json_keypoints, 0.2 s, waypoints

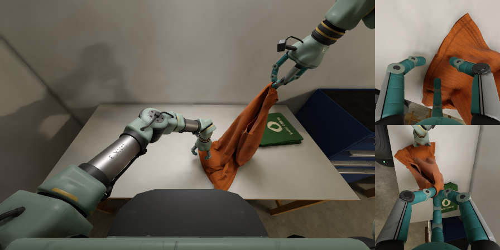R 528 -324 1302, 20 21 -96, 87 -48 7, 1, tips 0 -12 145, 3 4 142, -7 3 143. L 499 -90 850, 0 0 -100, 92 -40 0, 55, tips 0 35 147, 31 -18 147, -31 -18 146. Base. Head 0 48. Camera 106 -3 1546, 67 0 -75, 0 -100 0
{"right": {"points": [504.9, -348.6, 1416.9, 519.4, -319.0, 1301.0, 537.3, -328.9, 1302.6], "thumb": [0.0, -12.2, 144.6], "index": [3.4, 3.9, 142.0], "middle": [-6.8, 3.0, 143.3]}, "left": {"points": [499.5, -90.3, 969.7, 533.8, -105.2, 849.6, 464.8, -74.9, 849.8], "thumb": [0.0, 35.5, 146.6], "index": [31.2, -17.7, 146.8], "middle": [-30.8, -17.9, 146.4]}, "base": [0.0, 0.0, 0.000], "head": [0.001, 0.836]}

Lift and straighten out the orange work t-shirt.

{"right": {"points": [504.7, -348.6, 1417.2, 514.8, -316.4, 1301.0, 541.6, -331.3, 1303.3], "thumb": [0.0, 7.0, 133.4], "index": [-13.8, -8.3, 126.7], "middle": [14.7, -8.8, 126.7]}, "left": {"points": [501.4, -90.8, 951.9, 535.9, -104.3, 831.7, 466.0, -76.5, 832.1], "thumb": [0.0, 36.0, 146.9], "index": [31.3, -17.7, 146.8], "middle": [-30.6, -17.6, 146.3]}, "base": [0.0, -0.2, 0.000], "head": [-0.001, 0.836]}
